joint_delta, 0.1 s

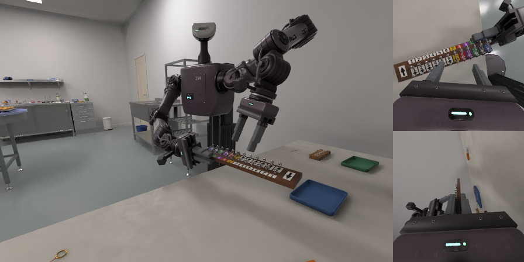R joints 44 -12 -67 59 -20 15 136, 455 380 89, 6 100 0, -22 2 -97, 12. L joints 17 126 -31 112 -44 35 -91, 402 465 144, 26 -23 -94, -44 -89 10, 70. Torso joints 680. Camera 849 722 295, -69 -69 -23, -70 71 -2

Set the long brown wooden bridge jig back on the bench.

R522498501488470531507488 L528505470491521547447500
